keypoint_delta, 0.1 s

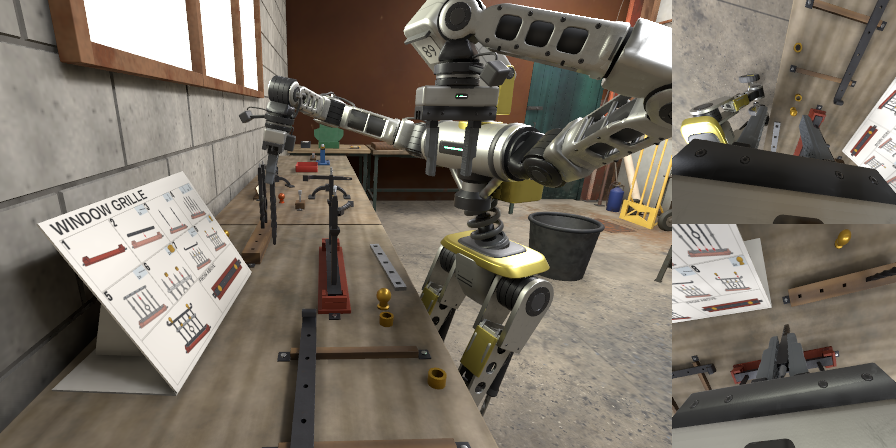R -163 164 898, -20 98 0, -4 0 100, 12. L 180 87 578, 0 100 -1, -100 0 -4, 46. Base. Camera 408, 0 30 95, 100 -1 0

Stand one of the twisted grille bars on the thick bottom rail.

R542503470500500511501500487 L500500500501501500501501500
